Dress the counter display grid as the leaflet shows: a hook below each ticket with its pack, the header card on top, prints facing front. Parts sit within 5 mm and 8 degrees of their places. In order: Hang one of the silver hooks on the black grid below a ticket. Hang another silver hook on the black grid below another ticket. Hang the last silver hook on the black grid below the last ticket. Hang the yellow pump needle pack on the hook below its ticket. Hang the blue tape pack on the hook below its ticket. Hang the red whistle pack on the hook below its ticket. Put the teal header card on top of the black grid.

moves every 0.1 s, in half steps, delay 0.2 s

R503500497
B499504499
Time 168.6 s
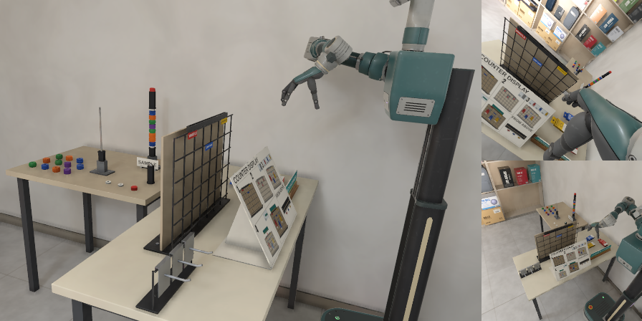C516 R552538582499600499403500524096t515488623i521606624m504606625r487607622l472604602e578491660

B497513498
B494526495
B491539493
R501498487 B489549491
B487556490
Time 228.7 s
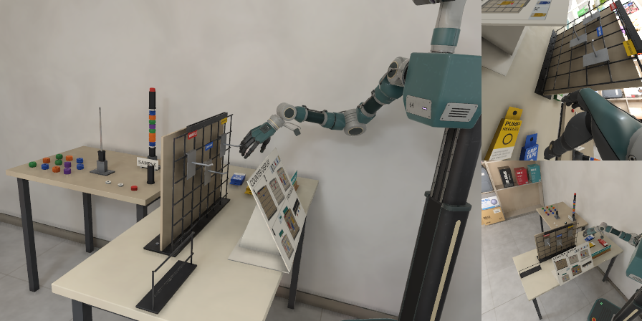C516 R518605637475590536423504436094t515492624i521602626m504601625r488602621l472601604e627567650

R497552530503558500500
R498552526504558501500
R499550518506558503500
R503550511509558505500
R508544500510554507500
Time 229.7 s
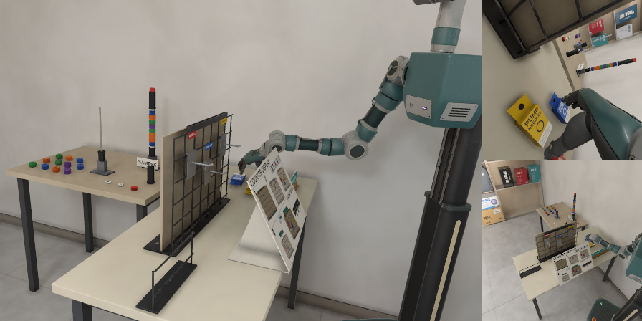C516 R521630644515587547404501528094t515492624i521602626m504601625r488602621l472601604e620582618

hold
hold
R504524498501502499500t500505500i500497500m500495500r500494500l500495502
R507550501t500511500i500491500m500489500r500488500l501491504
R507558501t500511500i500490500m500488500r500488500l500495502
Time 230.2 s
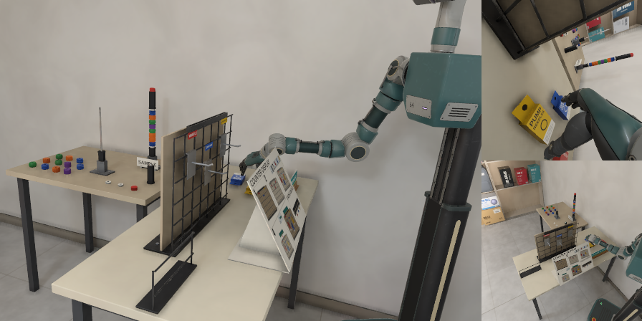C516 R522633643516587547405500531091t515494625i521600626m504600625r488600621l472599605e620582617

R504552501t500503500i500492500m500495500r500495500l500497501
R503544500t500503500i500497500m500497500r500498500
R503534500t500501500i500502500m500500499
R503518500t500506500i500501500m500499500
Rt500501500
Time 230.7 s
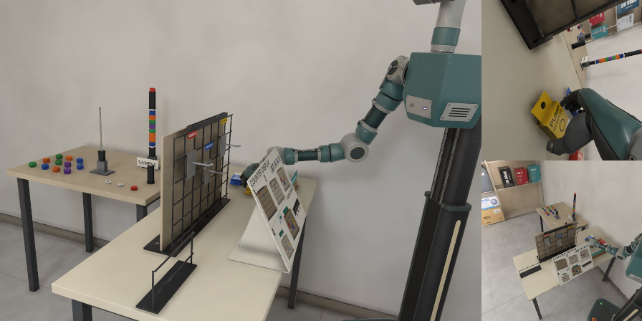C516 R522646644516586548405501531070t515504625i521590626m504589625r488589621l473588609e618582615

R503498497i500498499
Rt500499500i500501500
Rt500506500i499500500m500498500r500496500l499499500
Rt500504500i500495500m500495500r500495500l499498500
Rt500508500i500490500m500490500r500490500l499493499
Rt500510500i500490500m500488500r500489500l499494499
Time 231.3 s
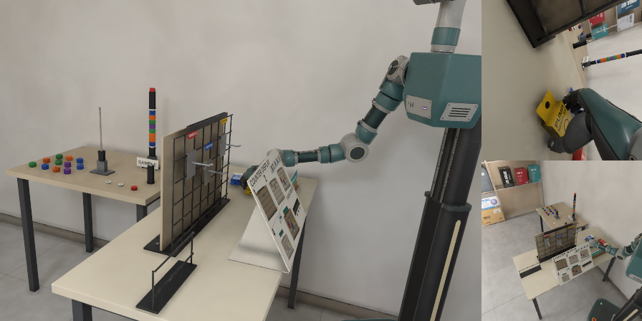C516 R522647643516586548405501531063t515509625i521589626m504587625r488586621l473585610e618582615

Ri500490500m500495500r500495500l500495498
Rt500497500i500495500m500501500r499500500l500500499
Rt500502499i500500499m500498499r499500500l500498500
Rt500509499i500498499m500496499r500499500
Rt501516498i500495499m500495499r500498500
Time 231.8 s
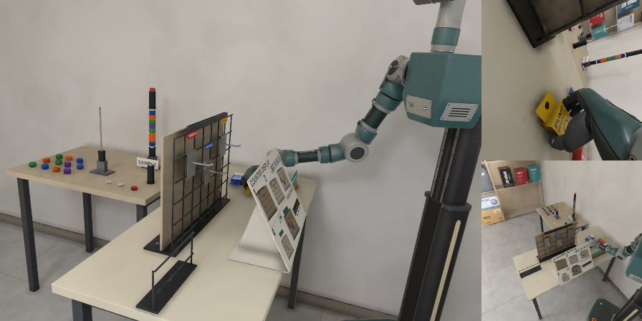C516 R522647643516586548405501531053t515511625i521579626m504580626r487579622l472578609e618582615

R501498499
R501494499t500515498i500492499m500493499r500498500l500498500
R501478499
R501462499499500501500r501498500
R498448496490500502500i500492500r501498500
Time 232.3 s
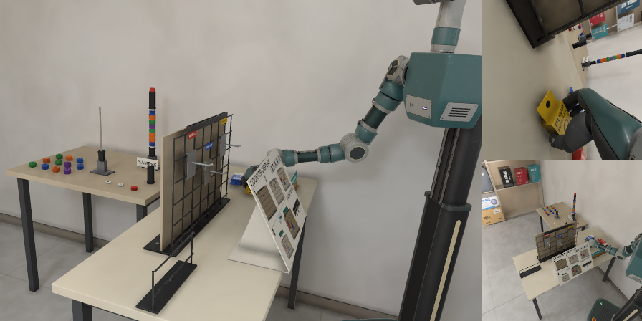C516 R522645644516586548405501531050t516514624i521579625m504579625r487577622l472575609e619583615

R495442493479500505500
R491452489465502509500
R488466486452502511500
R487472485447500514500
R487472485446500515500
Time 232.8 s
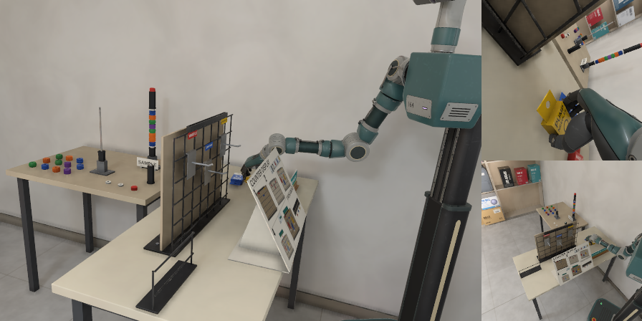C516 R520634641511596524405503532050t516514624i521579626m504579626r488577622l472575609e621582618

R489474485447502517500
R489474485447502517500
R492478482447500517500
R492480482447500520500
R494484483447502520500
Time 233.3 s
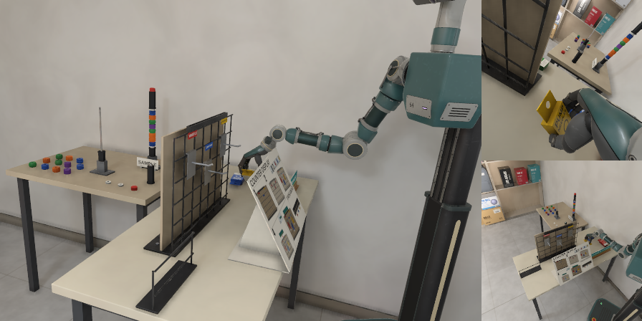C516 R516628635497597475405505531050t516514624i521579626m504579626r488577622l472575609e621581622

R495486485449502521500
R495488485449500521500
R495492487450498522500
R495494490453498522500
R497498492458500519500
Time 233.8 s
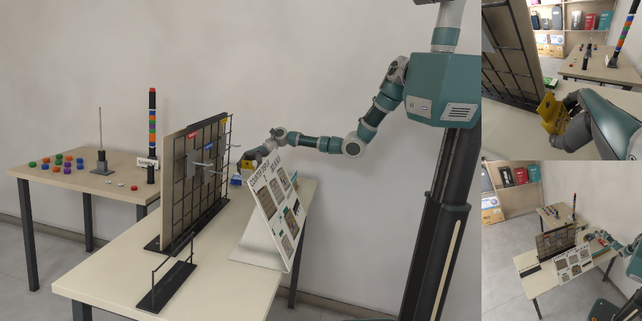C516 R513624630480572433405501530050t516514624i521579626m504579626r488577622l472575609e620581622

R498500493470500516500
R500500494481500509500
R501498499490500505500
hold
hold
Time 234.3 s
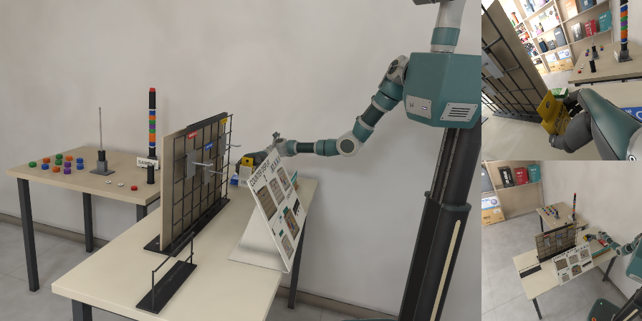C516 R512623628473550418405498530050t516514624i521579626m504579626r488577622l472575609e616580621

R503498497
hold
hold
R503498497
hold
R503498497r499498499
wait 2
R501516496
R503534494501502499500
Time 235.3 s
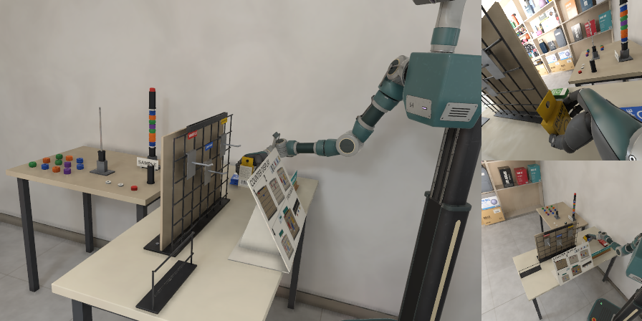C516 R512623628473550418405497530050t516514624i521579626m504579626r487576621l472575609e616580621

R501540493500504497500
R503538494500504497500
R503530497501502499500
R501518499
R501512499
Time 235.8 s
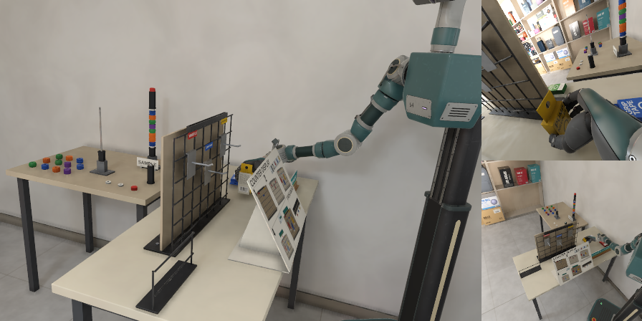C516 R512633627472551418405499532050t516514624i521579626m504579626r487576621l472575609e613578620

R503512500
R503506500
hold
hold
Rt499507499i500496499m500496499
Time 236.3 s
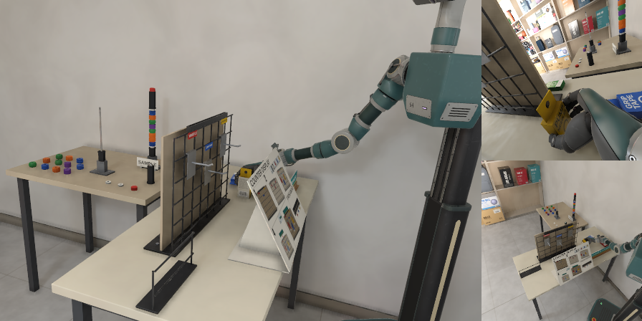C516 R512636627472551419405499532050t516514624i521579626m504579626r487576621l472575609e611577621

Rt500499500i500499500m500499500
Ri500501500m500501500r500501500l500501500
Rt500499500i500502500m500502500r500502500l500502500
Rt500499500i500502500m500503500r500503500l500503500
Rt500498500i500503500m500503500r500504500l500504500
Rt499493500i500507500m500507500r500511500l500512500
Rt499494500r500510501l501511500
Rr501507501
Rl500503499
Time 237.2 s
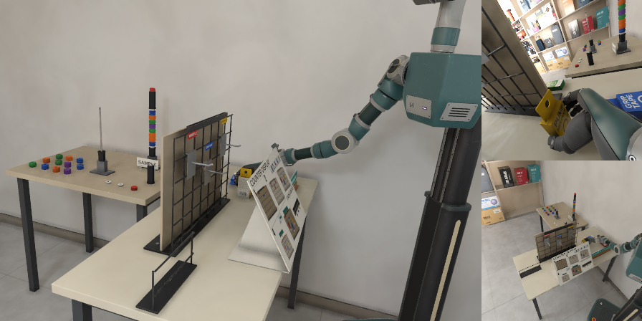C516 R512636627472551419405499532064t516507624i521586626m504586626r487585621l472586610e611577621

R503496497504500498500
R501492496514500494500
R501488493524500489500
R502486491531500487500t500501500
R502484489538500485500
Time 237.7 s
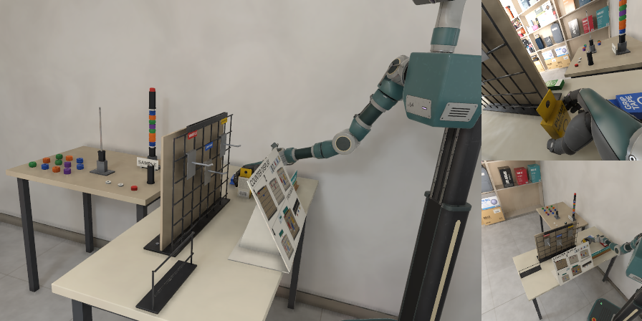C516 R512636627474558423405500532068t515505624i521588625m504588626r488589622l473589609e614579620

R501482487542500484500
R501482490540500485500
R501486493536500487500
R500488494529500489500
R500492494519500491500
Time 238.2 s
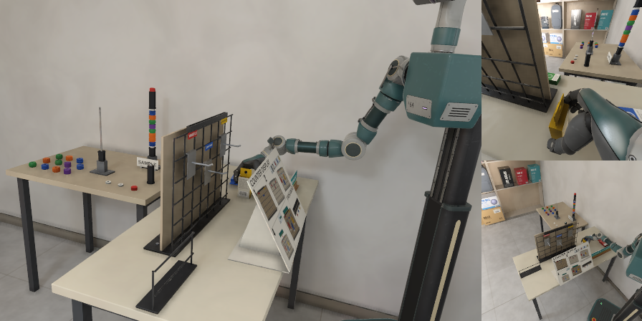C516 R512633626484584448405502532068t515505624i521589625m504588626r488589622l473589609e621582619

R501494496510498495500
hold
R503498500501500501500
hold
hold
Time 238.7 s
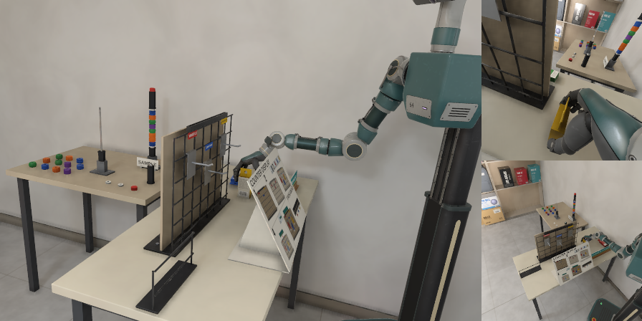C516 R512631626489590458405503532068t515505624i521589625m504588626r488589622l473589609e620582619

Rt500506500i500495500m500494500r500495500l500497500
Rt500512500i500489500m500489500r500489500l500491500
Rt500512500i500488500m500488500r500489500l500492499
Rt500503500i500499500m500499499r500494500l499496498
Rt500507500i499499500m500501499
